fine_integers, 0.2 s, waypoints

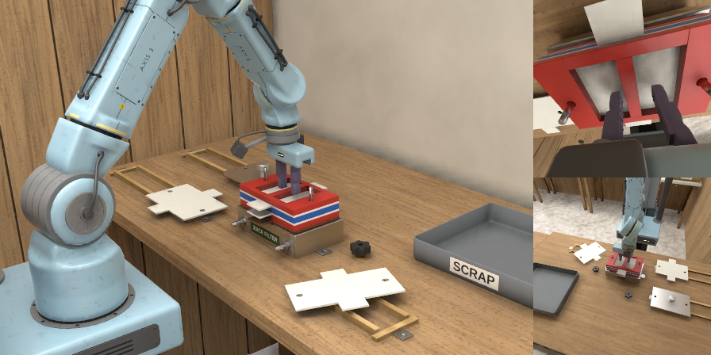R 519 71 110, 0 -1 -100, 1 -100 1, 33. Base. Camera -273 -1059 634, 52 78 -35, 82 -57 -5
51939,7055,11006,31359,109,-18,3283,0,0,0

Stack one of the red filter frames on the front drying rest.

51849,6892,10153,31389,85,62,2810,0,-4,0
